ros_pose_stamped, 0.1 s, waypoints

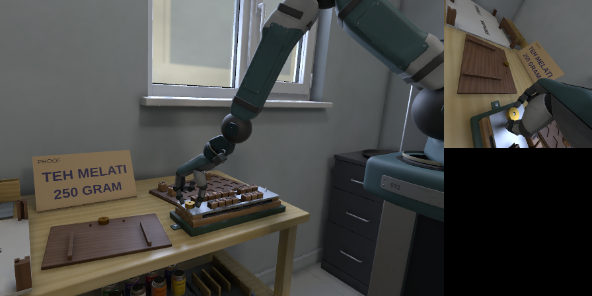R 369 -430 67, 0 0 -100, 56 -83 0, 18, tips 13 24 124, 16 68 125, 6 45 70. Base. Camera 724 212 365, -56 -80 -20, -82 56 5
pose: {position: {x: 0.3687, y: -0.4305, z: 0.0670}, orientation: {x: 0.956, y: 0.293, z: 0.000, w: 0.001}}
gripper: {position: 0.0175}
thumb: {thumb_x: 0.0132, thumb_y: 0.0239, thumb_z: 0.1242}
index: {index_x: 0.0165, index_y: 0.0683, index_z: 0.1248}
middle: {middle_x: 0.0065, middle_y: 0.0445, middle_z: 0.0698}
base: {forward: 0.0000, left: 0.0000, turn_left: 0.000}

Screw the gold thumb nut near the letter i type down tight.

pose: {position: {x: 0.3686, y: -0.4306, z: 0.0679}, orientation: {x: 0.956, y: 0.293, z: 0.001, w: 0.000}}
gripper: {position: 0.0063}
thumb: {thumb_x: -0.0024, thumb_y: 0.0325, thumb_z: 0.1245}
index: {index_x: 0.0316, index_y: 0.0605, index_z: 0.1250}
middle: {middle_x: 0.0065, middle_y: 0.0445, middle_z: 0.0690}
base: {forward: 0.0010, left: 0.0000, turn_left: 0.000}
